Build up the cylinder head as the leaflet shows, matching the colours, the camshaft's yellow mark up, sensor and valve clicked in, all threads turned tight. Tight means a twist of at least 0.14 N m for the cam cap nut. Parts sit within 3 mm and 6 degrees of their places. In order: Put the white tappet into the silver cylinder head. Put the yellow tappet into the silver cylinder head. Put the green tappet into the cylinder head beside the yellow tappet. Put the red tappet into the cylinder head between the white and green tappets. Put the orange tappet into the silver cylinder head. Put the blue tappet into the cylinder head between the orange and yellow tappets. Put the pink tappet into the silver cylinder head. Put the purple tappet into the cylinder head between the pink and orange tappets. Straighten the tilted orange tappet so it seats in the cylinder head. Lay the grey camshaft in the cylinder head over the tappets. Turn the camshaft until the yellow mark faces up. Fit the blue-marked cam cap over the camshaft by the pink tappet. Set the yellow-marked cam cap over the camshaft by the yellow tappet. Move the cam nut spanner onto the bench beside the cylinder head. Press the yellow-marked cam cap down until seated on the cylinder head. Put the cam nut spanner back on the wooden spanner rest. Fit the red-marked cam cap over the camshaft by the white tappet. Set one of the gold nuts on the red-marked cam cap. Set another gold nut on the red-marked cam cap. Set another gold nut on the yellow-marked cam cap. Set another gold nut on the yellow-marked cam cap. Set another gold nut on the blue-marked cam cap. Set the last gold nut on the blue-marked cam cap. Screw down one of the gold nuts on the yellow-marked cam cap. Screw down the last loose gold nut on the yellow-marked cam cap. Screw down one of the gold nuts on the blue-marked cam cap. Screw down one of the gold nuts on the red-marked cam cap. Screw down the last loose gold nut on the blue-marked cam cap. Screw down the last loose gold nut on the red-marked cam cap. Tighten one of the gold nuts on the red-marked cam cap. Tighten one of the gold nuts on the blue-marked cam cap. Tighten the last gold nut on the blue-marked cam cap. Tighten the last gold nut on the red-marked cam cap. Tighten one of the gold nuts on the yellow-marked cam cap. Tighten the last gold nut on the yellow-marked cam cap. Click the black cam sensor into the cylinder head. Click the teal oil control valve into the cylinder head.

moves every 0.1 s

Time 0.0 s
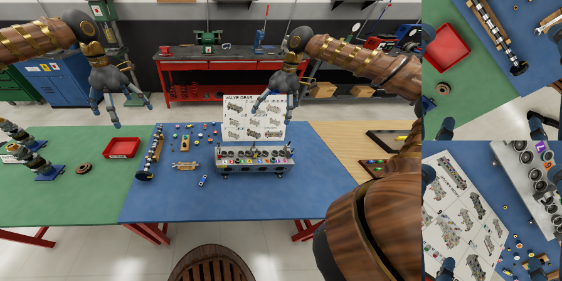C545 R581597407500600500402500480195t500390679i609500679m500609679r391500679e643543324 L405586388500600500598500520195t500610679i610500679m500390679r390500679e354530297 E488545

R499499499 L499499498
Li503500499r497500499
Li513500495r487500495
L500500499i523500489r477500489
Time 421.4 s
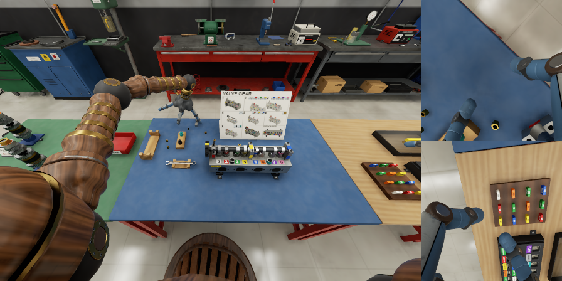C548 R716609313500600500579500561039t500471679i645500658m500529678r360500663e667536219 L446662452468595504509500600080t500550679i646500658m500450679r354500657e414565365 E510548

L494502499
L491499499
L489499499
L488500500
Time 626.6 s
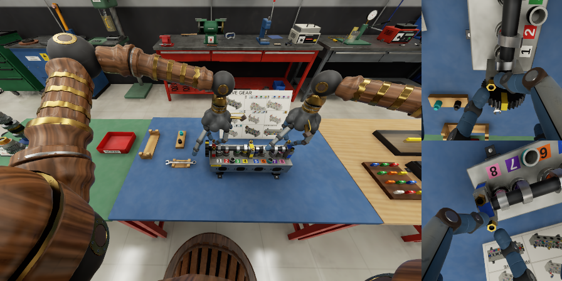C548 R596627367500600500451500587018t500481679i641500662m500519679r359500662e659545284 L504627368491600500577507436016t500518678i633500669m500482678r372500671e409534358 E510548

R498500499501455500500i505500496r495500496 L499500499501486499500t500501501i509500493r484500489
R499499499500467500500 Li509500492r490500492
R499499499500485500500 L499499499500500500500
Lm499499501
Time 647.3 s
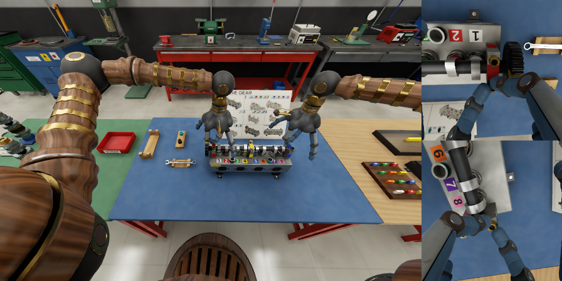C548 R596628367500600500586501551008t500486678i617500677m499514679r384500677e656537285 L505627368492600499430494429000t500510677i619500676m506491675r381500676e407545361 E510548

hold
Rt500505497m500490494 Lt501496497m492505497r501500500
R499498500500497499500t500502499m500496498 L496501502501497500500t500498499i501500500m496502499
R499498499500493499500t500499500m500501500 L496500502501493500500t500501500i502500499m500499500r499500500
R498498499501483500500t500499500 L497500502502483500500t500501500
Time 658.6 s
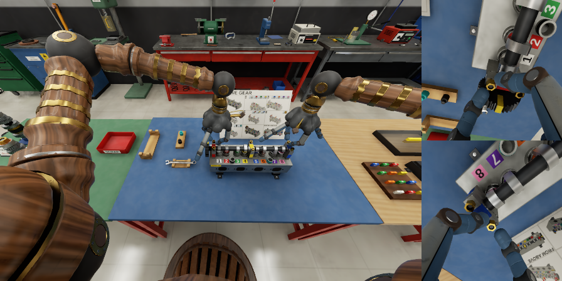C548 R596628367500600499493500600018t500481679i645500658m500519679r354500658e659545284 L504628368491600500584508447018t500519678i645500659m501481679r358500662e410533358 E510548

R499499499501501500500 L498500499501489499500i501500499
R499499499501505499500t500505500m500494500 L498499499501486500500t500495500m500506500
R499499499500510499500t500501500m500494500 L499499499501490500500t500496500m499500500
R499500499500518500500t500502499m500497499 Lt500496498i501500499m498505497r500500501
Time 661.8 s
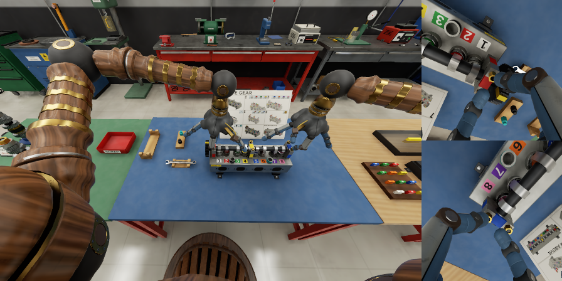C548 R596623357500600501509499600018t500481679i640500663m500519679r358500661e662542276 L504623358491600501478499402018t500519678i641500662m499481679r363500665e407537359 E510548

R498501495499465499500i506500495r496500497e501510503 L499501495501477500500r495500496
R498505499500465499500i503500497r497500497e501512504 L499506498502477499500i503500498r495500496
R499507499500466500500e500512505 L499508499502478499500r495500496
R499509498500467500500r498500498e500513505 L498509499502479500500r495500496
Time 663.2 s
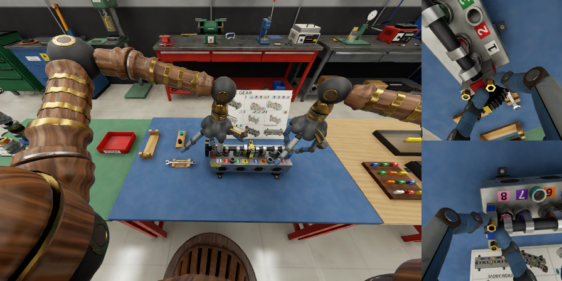C548 R596627355500600500437500578019t500481679i643500660m500519679r354500657e663549276 L504627357491600500527502404019t500519678i644500659m500481679r356500660e408535358 E510548

hold
hold
R499498500500501500500t500505500i503500497m500495500 Lt500496500i502500498m500505500r498500498
R499498500500503500500 L500499500500502499500
R499498499500508499500t500505500m500495500 L500499500500508499500t500496500m500505500
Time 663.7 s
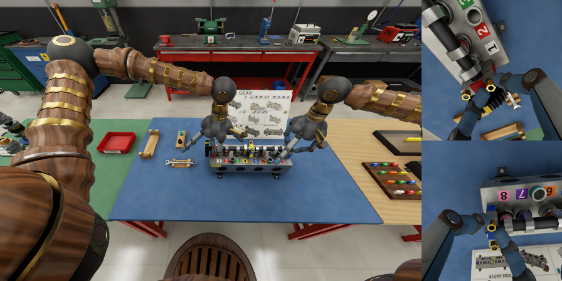C548 R596627356500600500439500579013t500484679i643500661m500516679r354500657e663549276 L504627357491600500526502403013t500516678i644500660m500483679r357500660e408535358 E510548

R499499499500515499500t500500499m500495500 L499499499499516500500t500496501
R499499499500528500500t500503498i503500497m500496497r501500501e498495502 L499500499498528500500t500496500m500500499e501507502
R499499499500540500500t500506497i501500499m499492495r505500505 L499500499497539500500t500499499m500504498
R499499499500546500500t500509495i496500503m499488492r507500506e497492503 L499500499496544500500t500497497i501500499m501509496r499500499
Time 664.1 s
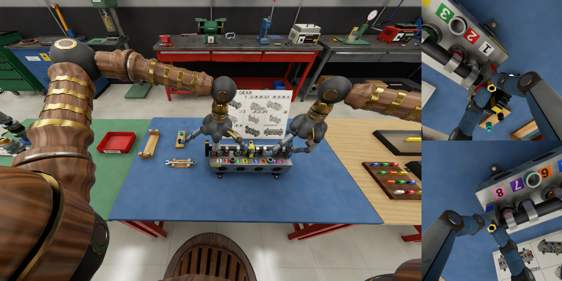C548 R596627355500600500475500597009t500485678i642500661m501514679r355500658e663546276 L504627357492600500485499401010t500514679i644500660m499484679r357500661e407538359 E510548

R499499499500547500500t500508496i493500505r508500506 L498500499496545500500t500494495i496500503m501513493r503500502
R499498499500546500500i493500506r508500506e497491502 L499499499496545500500t500493495i492500506m501513493r507500505e500512503
R499498499501546500500i496500503r508500506 L499499499497545500500i492500506r507500506
R499498499501546500500i498500501r508500505e497490502 L499499498497545500500t500492496i495500504r505500503e501511502
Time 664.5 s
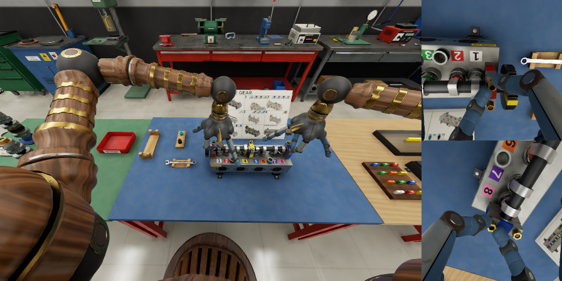C548 R596627355500600500544500590008t500486678i632500669m501514678r365500666e662542276 L504627357492600500426494433008t500515678i632500669m500487678r368500669e406544360 E510548

R499499499500546500500r508500505 L499499498496545501500i498500501m500511494r502500501
R499499499500542500500i497500502r508500505e496492503 L498499499496541501500r503500502e502508503
R499498500500525500500i495500503r508500505 L499499499498524500500m501511494r507500504
R499498499r509500505 L499499499500508500500
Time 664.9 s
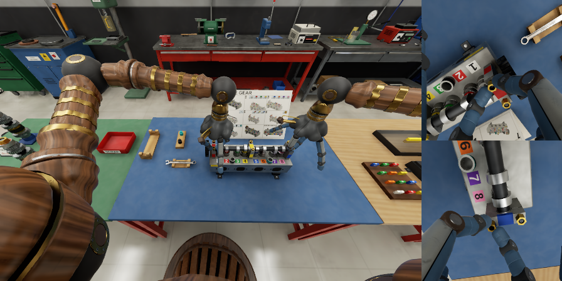C548 R596627355500600500586500552008t500486678i628500671m501514678r375500672e661538276 L504627357491600500402492482008t500514678i625500674m499486678r371500671e406547361 E510548

hold
Ri497500501r505500502 Li505500497r504500502
Rr504500502 Lr505500502
Ri497500501r504500501
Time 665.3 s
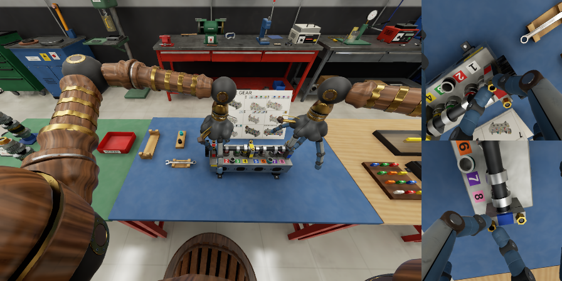C548 R596627355500600500586500551008t500486678i623500674m501514678r382500676e661538276 L504627357491600500402491483008t500514678i627500673m500487678r379500675e407547361 E510548

Ri495500502 L498498499r504500502
Lr504500502
Ri495500502
hold
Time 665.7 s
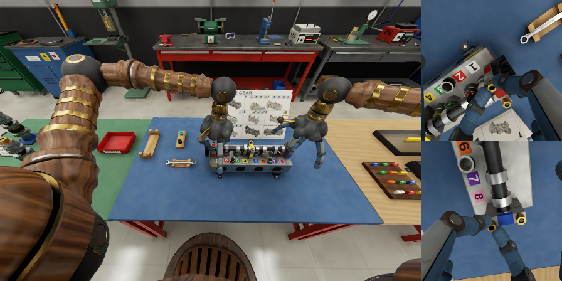C548 R596627355500600500586500552008t500486678i618500676m501514678r385500677e661538276 L504627357491600500402491483008t500514678i629500671m500486679r384500677e406546361 E510548

hold
R499498499500497500500t500505497m499492496 L499498499500496500500t500495497m501508496
R499498499500492500500t500501499i501500500m500498499 L499498499501491500500t500498499m500502499
R499497499500482500500t500499500m500501500 L499497499502482500500t500501500m500499500r499500500
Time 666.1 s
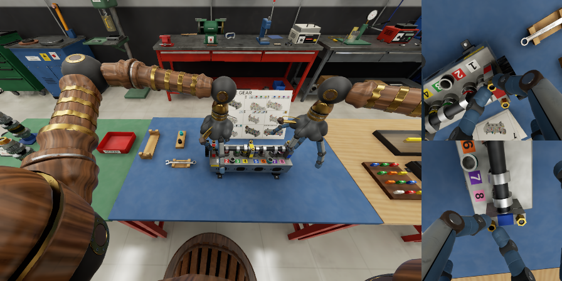C548 R596627355500600500581500559010t500485679i617500676m500514679r385500677e661539276 L504627357491600500404492473010t500515679i629500671m500485679r384500677e407546360 E510548

R499497499501472500500t500499500m500501500e500506503 L499497499502472500500t500501500m499499500e501493499
R499498499501465500500t500498500m500502500 L499498499503462500500t500502500m499499500
R499499499500462500500m500502499 L499499499504455500500t500503500m499498500r501500500e501492499
R499499500500461499500t500498499i503500498m500502499r496500498 L498500499504453499500m500498499r501500500e501489497
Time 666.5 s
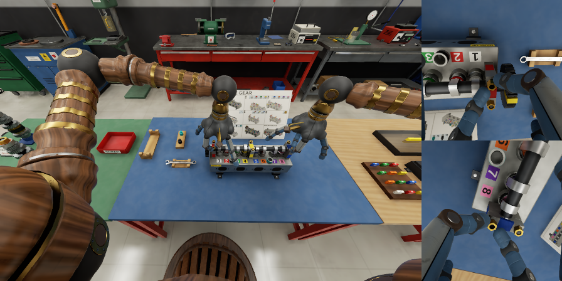C548 R596626355500600500539500592014t500483679i618500676m500517678r385500677e662542275 L504626357491600500436494423015t500518679i629500671m500483679r384500677e407542360 E510548

R498499500500461499500t500499500 L498500499504452499500t500501500m500498499
R498499499500462500500t500499500i506500497r493500497e500508504 L498500499504452500500
R498499499500462500500i513500492m500501501r485500493 L499499499504453500500i507500495r487500493
R499499499500461500500t500499500i516500490m500501501r482500489e500508503 L500500499504453500500t500501500i511500491r481500489e503491499
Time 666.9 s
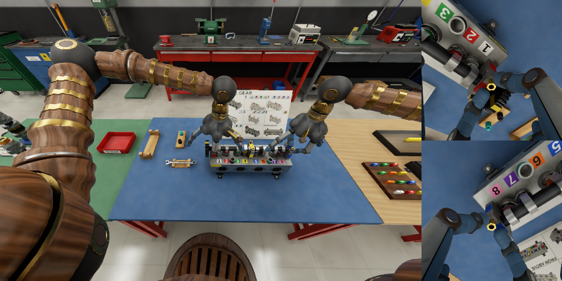C548 R596627355500600500481500598017t500482679i627500671m500518678r373500671e663546276 L504627357491600500503500400017t500518679i632500669m500481679r378500674e408537359 E510548

R499500499500458500500i516500490r482500488 L499501499504453500500i510500492r481500488
R499500499500456499500i511500492r486500490e500509503 L499500499504458499500i509500493r484500489e502488497
R499500499500455499500i509500493r491500493 L498500499503476499500i508500493r488500491
R498500499500459500500i506500495r495500496e500506503 L498499499501493500500i509500493r491500493
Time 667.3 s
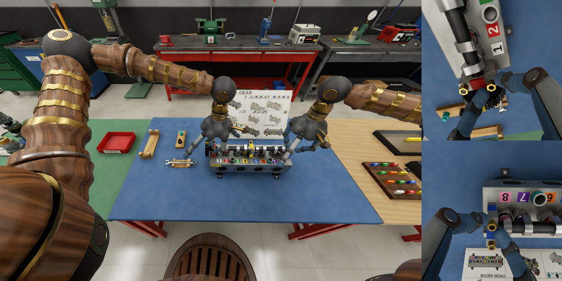C548 R596627355500600500424500565018t500481678i643500660m500519679r356500660e663550276 L504627357491600500550505413018t500519679i639500664m500481679r358500661e409532358 E510548

R499500499500476500500 Li505500496m500499500
Li508500493
Li505500496r499500499
hold
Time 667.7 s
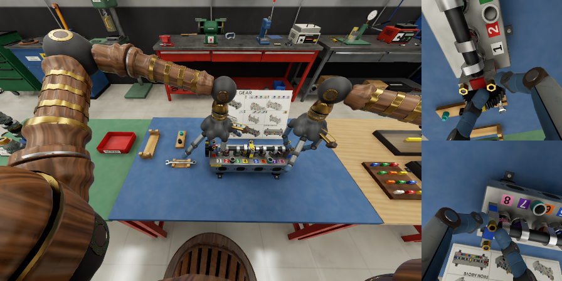C548 R596627355500600500416500555018t500481678i646500658m500519679r354500658e663550276 L504627357491600500549505413019t500519679i646500658m500481679r355500658e409532358 E510548

R498499499500499500500t500503500m500497500 L499499499500499500500t500497500m500503500
R498499499500496500500t500504500m500495500 L499500499500495500500t500496500m500504500
R498499499500495500500t500504500m500495500 L499500499501493500500t500496500m500504500
R499499499500496500500t500504501m500494500 L499500499501494499500t500496500m500505500
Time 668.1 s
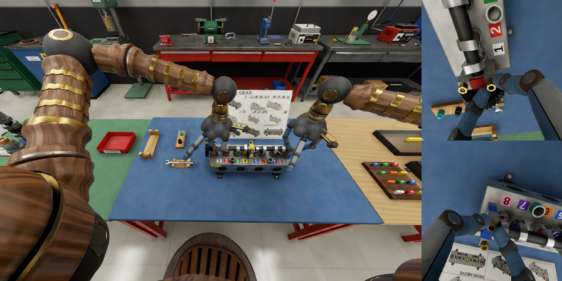C548 R596627355500600500413500550011t500484679i646500658m500515679r354500658e663550276 L504627357491600500555505417012t500515679i646500658m500483679r354500658e409532358 E510548

R499498499500499500500t500499500m500494499 L499499499500499499500t500495500m500501500
R499499499500506500500t500502498m500495497 L499499499499506500500t500499500m500502499
R499500499500516500500t500506496i497500503m500491494r503500503 L499500499499515500500t500497498i498500502m500507496r502500502
R499499499500530500500t500509495i492500506m500488492r508500506 L499500499498529500500t500494495i494500505m500512493r508500506
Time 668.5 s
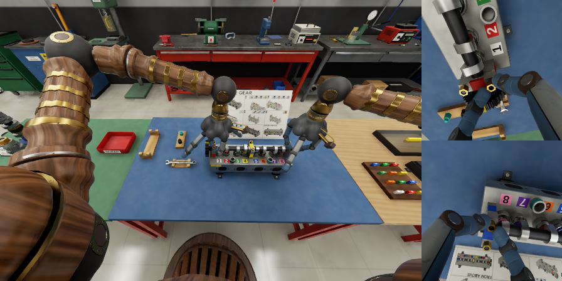C548 R596627355500600500423500564009t500485678i644500659m501514679r356500659e663551276 L504627357491600500542504409010t500514679i645500658m499484679r355500659e408533358 E510548

R499498499500541499500t500508496i491500508r509500507e498492502 L499500499497539500500t500492495i493500506m501513493e499513504
R499499499500546499500i490500508r510500508 L499499499496543500500t500493496i492500506r508500506
R499499499500548500500i494500504r505500504e498491502 L499499499496545500500i492500506r508500506e499512503
R499498499501548500500i495500504m499488493r502500502 L499499499496546500500i492500506r508500505
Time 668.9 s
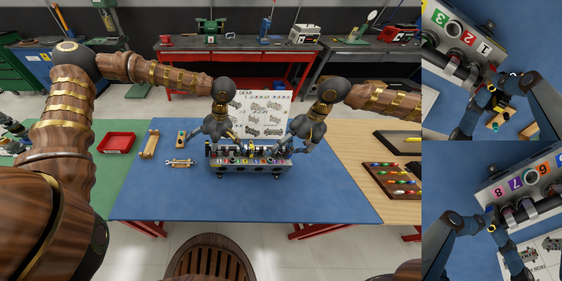C548 R596627355500600500483500598008t500485678i632500669m500513679r369500670e663547276 L504627357491600500476498403008t500514678i635500666m500486678r366500667e407538359 E510548

R499498499501548500500e498491502 L499499498497546500500t500492496i492500505r508500505e500512502
R499499499500548500500i495500503r502500501 L499499499496545500500i492500505r508500505
R499498499500549500500i497500502e497491502 L499499499496545500500i492500505r508500505e501511503
R499499499500548500500 L499500499496546500500i492500505r508500505
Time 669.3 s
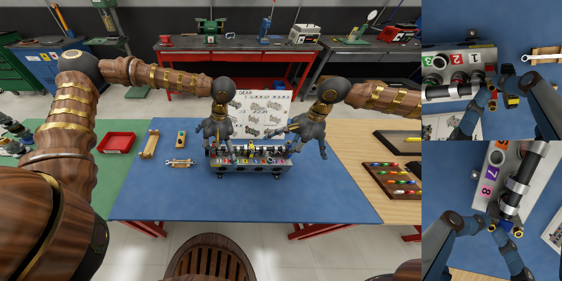C548 R596627355500600500553500585008t500485678i628500672m500513679r375500673e662542276 L504627357492600500420493441008t500514679i626500672m500486678r376500673e407543360 E510548

R498499498500547500500i497500502e497491502 L499499498497546500500i492500504r509500504e501510502
R498498499500540500500i498500501 L499499498497540500500
R499498499500522500500 L499499499498522500500t500492495r505500502
R499499499500507500500 Li496500501
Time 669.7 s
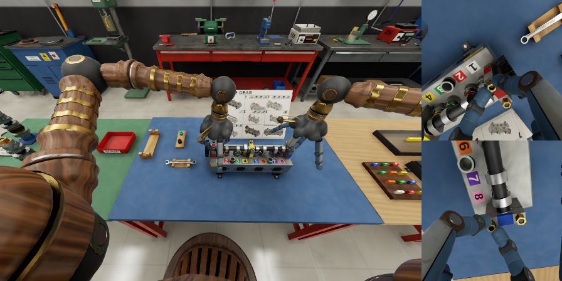C548 R596627355500600499586500551008t500486678i626500673m500514679r376500674e661539276 L504627357492600500402492483008t500514679i619500676m500486678r384500676e406547360 E510548

Ri498500501
hold
R499498499501499500500t500505498m500492496r497500498 Lt500495497m501507497
R499498499501496500500t500501499i501500500m500498499r499500500 L499499498501496500500t500499499i501500500m500502499
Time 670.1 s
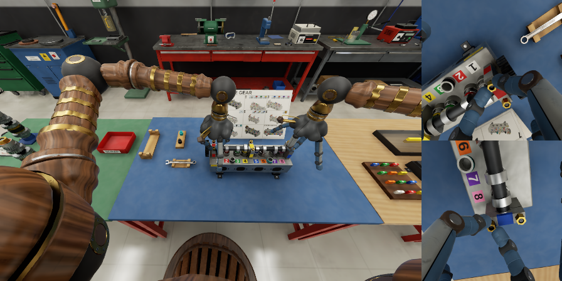C548 R596627355500600500585500552009t500485679i624500674m500514679r376500674e661539276 L504627357492600500402492482009t500514679i615500677m500486678r384500677e406547360 E510548

R498498498500490500500t500499500i502500499m500501500 L499498498501490500500t500501500i502500500m500499500
R498497499500479500500t500499500m500501500e500503503 L499498499502480500500t500501500m500498500e502494500
R499497499500470500500t500498500i501500499m500501499r500500501 L499498500503469500500t500502500
R499498499500465500500t500497500i505500497m500502499r502500501 L499499499503460500500t500503500m500498500e502491499
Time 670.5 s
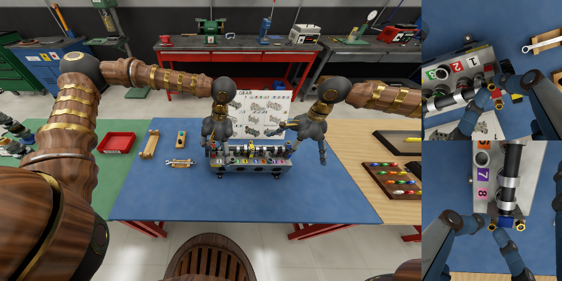C548 R596627355500600500562500578013t500484679i622500675m500516679r375500674e662541276 L504627357491600500415493448013t500516679i618500676m500484679r384500677e407545360 E510548

R499499499500462500500i509500495m500504499r498500499 L499500499503455500500
R499499499500461500500t500499500e500509504 L499499499504453500500e502490498
R499500499500461500500i505500496m500502500r491500494 L499499499505452499500
R499499499500461500500t500499500i505500496r485500489e500507504 L498499499505452499500i508500496m500499500r491500496e501489497
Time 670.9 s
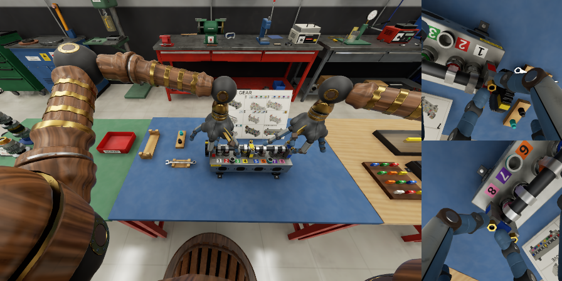C548 R596626355499600500507500600018t500482679i629500671m500519678r374500673e663545276 L504626357491600501471498404016t500519679i618500676m500482679r384500677e407540359 E510548

R498499499500462499500i513500490r489500492 L498500499504452500500i516500491r481500490
R498499499500461499500i515500489r482500486 L499500499503453500500i517500490r480500488e503491499
R499500500500458500500i512500491r487500489 L499501499504454499500t500501500i515500490m500499500r482500488
R499500500500456500500i505500496r489500491e500510503 L499500500504462499500i512500490r488500491e502490498
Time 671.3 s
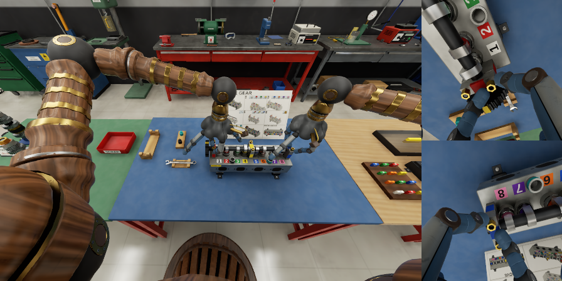C548 R596627355500600500448500585019t500481678i641500662m500520679r362500664e663549276 L504627357491600500540504408018t500519679i637500665m500481679r361500663e408535358 E510548

R499500499500455500500i505500495r491500493 L498500499502480500500i510500492r492500493
R499500499500462500500r493500494e500508503 L499499499500494500500i507500494r495500496
R499500499500480500500i505500496
R498499499500494499500i503500497r498500498
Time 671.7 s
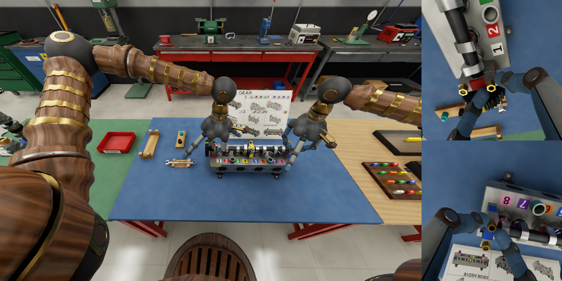C548 R596627355500600499416500555019t500481678i642500661m500520679r355500658e664551276 L504627357491600500550504413019t500519679i643500660m500481679r354500658e409533358 E510548

Li503500497
Ri505500496
R499499499501499500500t500504500i505500495m500496500 L499499499501499500500t500496500i504500497m500504500
R500499499501496500500 L499499499501495500500t500495500m500505500r500500499
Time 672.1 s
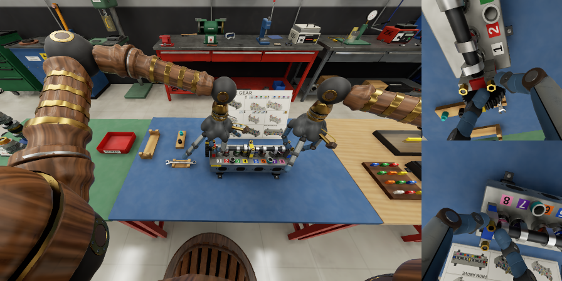C548 R596627355500600500415500553016t500483679i642500661m500518679r354500658e664551276 L504627357491600500551505414015t500517679i644500659m500482679r354500658e409533358 E510548

R500499499500495500500t500504500m500495500 L498499499501493500500t500495500m500505500
R499499499500496500500t500504500m500495500 L498500499500495500500t500495500m500501500
R498499499500500500500t500504500m501500500 L499500499500500500500t500499499m500503498
R498499499500508500500t500501499m500497498 L499500499499507500500t500496497i498500502m500508496r497500497
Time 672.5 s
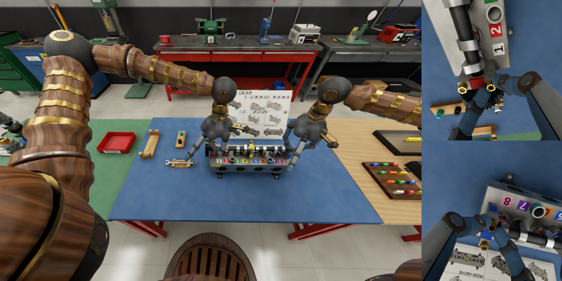C548 R596627355500600500414500551010t500486680i641500662m500516679r354500658e664552276 L504627357491600500554505416011t500515679i646500658m500484679r359500662e409532358 E510548

R499499500500519500500t500504497i503500497m500493495r504500503e498496503 L498500499499518499500t500494495i493500506m500512493r501500500
R498499500500533500500t500507495i499500501m500488493r507500506 L498499499497531499500t500492496m501513493r504500503e498510502
R498499499500542500500i495500504r508500506 L499499499497540500500t500493496i492500506r506500504
R499499499500546500500i494500505m499490495r508500506e498494502 L500499499497543500500i492500506r504500503e500512504
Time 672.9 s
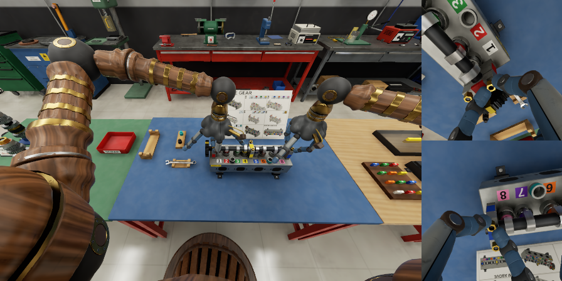C548 R596627355500600500451500587008t500486678i636500666m500514678r361500663e663549276 L504627357491600500508501400008t500514678i638500664m500485678r369500670e408536358 E510548

R499499499500546500500t500508496i493500505r508500506 L499499499496544500500i492500506r502500501
R499498499500547500500r508500505e498492502 L499499499496544500500i492500505e500512503
R499498499500548500500i497500502r508500505 L499499499496545500500i492500505r499500499
R499499499500548500500i496500502r508500505e497491502 L499499498496546500500i492500505m500511494e501511503
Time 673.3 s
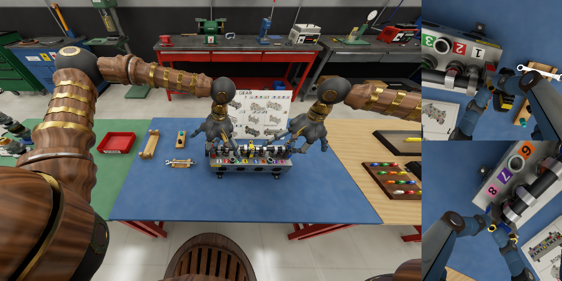C548 R596627355500600500521500598008t500486678i630500670m500514678r371500670e663545276 L504627357492600500443495418009t500514678i628500671m500485678r375500674e407541360 E510548

R499499499500548500500i496500502r508500505 L499499498496546500500i492500505
R499498499500548500500i496500502r509500505e497491502 L499499498497545500500
R499499499500547500500i494500503r509500504 L499500499497545500500e501510502
R499499499501539500500i494500503r507500504 L499499499497538501500
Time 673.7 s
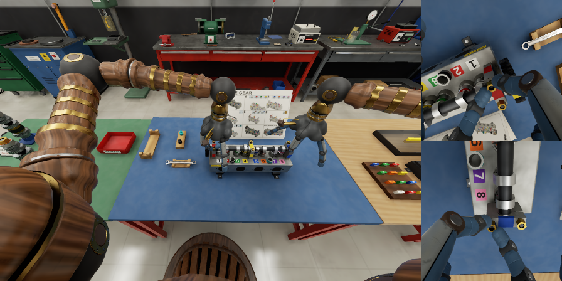C548 R596627355500600500580500560008t500486678i624500673m500514678r381500675e662541276 L504627357492600500404492472008t500514678i621500675m499486678r375500674e406546360 E510548

R499499499501520500500i494500503 L499499499498521501500
R499499499500505500500i495500502
Ri495500502
hold
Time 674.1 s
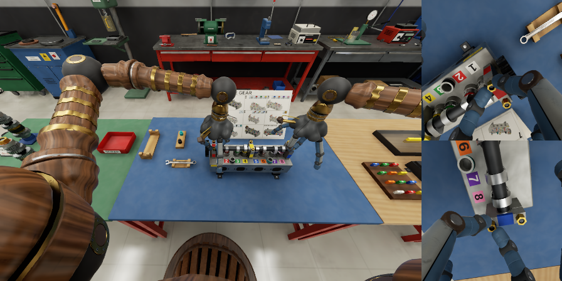C548 R596627355500600500586500551008t500486678i617500676m500514678r384500677e661540276 L504627357491600500402491483008t500514678i621500675m499486678r375500674e407547361 E510548

R499498499500499500500t500504497i499500500m500494497 L499499498500498500500t500496498m501507497r497500498
R499498499500496500500t500501500i502500499m500499500 L499499498500496500500t500499500m500501500r499500500
R499498499500489500500t500499500m500501500 L499498499501489500500t500501500m500499500
R499497499500478500500t500499500m500502500e500504503 L499498499502478500500t500502500m500498500e500495499
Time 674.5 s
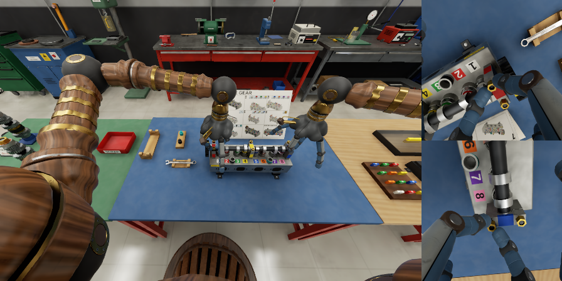C548 R596627355500600500579500562011t500485679i618500676m500516679r384500677e662540276 L504627357491600500405491471011t500515679i621500675m499484679r375500674e407546361 E510548

R499498499500469500500t500498499m500502499 L499498499503468499500t500502499m500498499r499500500
R499498499500465500500t500497500m500502500 L499499499504460499500t500502499m500498499r502500501e501491498
R499499499501462500500t500498500m500502500e501508502 L498500499504455500500t500502500i503500498m500498500r498500499
R499499499501461500500i504500498r496500498 L499499499504453500500
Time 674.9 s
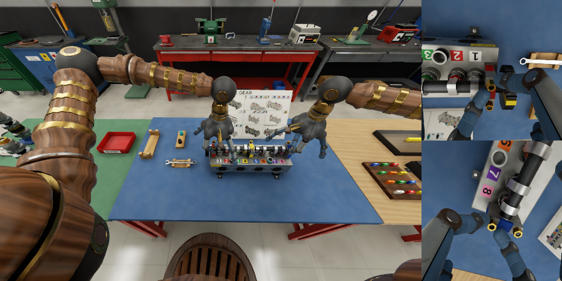C548 R596627355500600500535500594016t500482679i619500675m500518678r384500677e662543275 L504627357491600500440495420016t500518678i622500675m499482678r377500675e407542360 E510548

R499499499500461499500t500499500i514500492r484500491 L499499499504452500500
R498500499500462499500i517500490m500501500r479500487e499508505 L499500500504452500500i504500498r495500497e502491499
R498499500500462500500i516500490r480500487 L499500500504452499500t500501500i512500492r491500494
R499499499500460500500i513500491r485500489 L498500499504453499500i516500490m501499500r485500489e502488497
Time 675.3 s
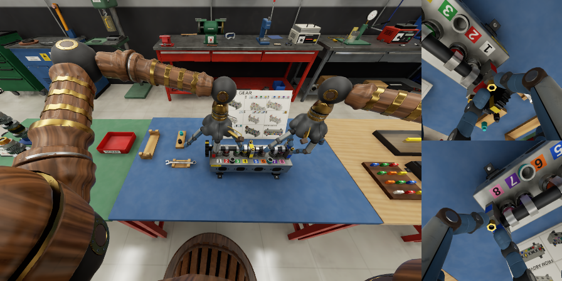C548 R596627355500600500477500597018t500481679i637500665m500519678r362500664e663547276 L504627357491600500509501400017t500518678i630500669m499482678r369500670e408537359 E510548

R499500499500458500500i510500492r490500492 L498500498504454500500i514500490r488500491
R499500499500456500500i507500494e499509505 L499500499504463500500i511500491r494500495
R498500499500455499500 L499500499502481500500i507500494r495500495
R498500499500463499500e500505503 Li505500496r494500495
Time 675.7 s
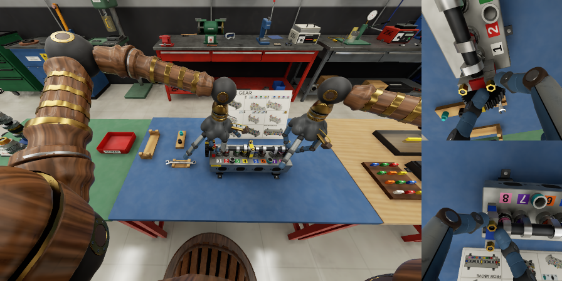C548 R596627355500600500422500562018t500481679i645500658m500519678r355500658e663551276 L504627357491600500550505414018t500519678i644500659m500481678r359500662e409533358 E510548

R498500499500481500500r499500499
Li501500499
Lr499500499
hold
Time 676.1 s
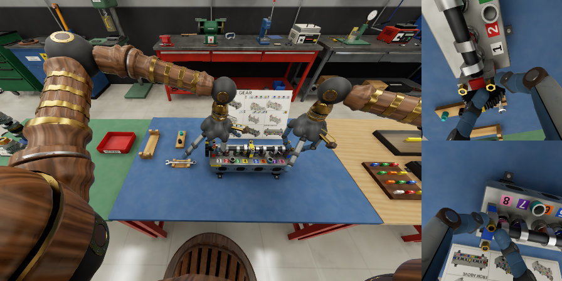C548 R596627355500600500416500554018t500481679i645500658m500519678r354500658e664551276 L504627357491600500550505413018t500519678i643500660m500481679r354500658e409533358 E510548

R499499499500499500500t500505500m500496500 L499500500500498499500t500496500m500504500
R499499500500496500500 L499500500501494499500
R499498500500494500500t500505500m500496500 L499499499501493500500m500504500
Rt500500499m500495500 L499499499500496500500m500505500
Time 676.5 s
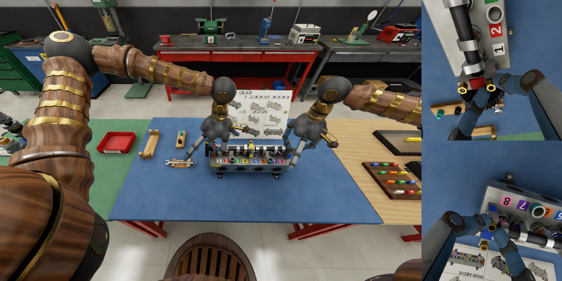C548 R596627355500600500413500549011t500485680i645500658m500516679r354500658e664552276 L504627357491600500556505417012t500515679i642500661m500483679r354500658e409533358 E510548

R499499499501502500500t500500499m500495500 L499500499500501500500m500503498r501500501
R499499499501509499500t500503498m500497498 L499500499499508500500t500496498i501500499m500507496r504500504
R499499499500520499500t500507497i496500503m500493495r504500504e498496503 L499499499498519500500t500493496i497500503m500511493r507500506e501504502
R499500499500533500500t500510495i492500506m500489492r507500506 L499499499497532500500t500493496i493500505r508500506
